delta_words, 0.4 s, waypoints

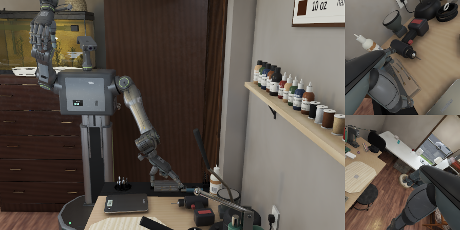R -571 92 1498, 0 100 0, 0 0 -100, 114, tips 18 -13 147, 25 124 148, 5 125 149, -15 125 145, -33 123 122. L -52 814 1525, -8 100 1, -98 -8 18, 114, tips 17 -14 149, 32 -171 115, 4 -158 139, -12 -45 69, -25 -45 65. Camera 902, 0 27 96, 100 -1 0

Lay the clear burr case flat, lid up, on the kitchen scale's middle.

R right 0 tipaway 0 L left 105 down 1 near 38 ccw 2t500487499i500500499m501510505r500500500l501500500
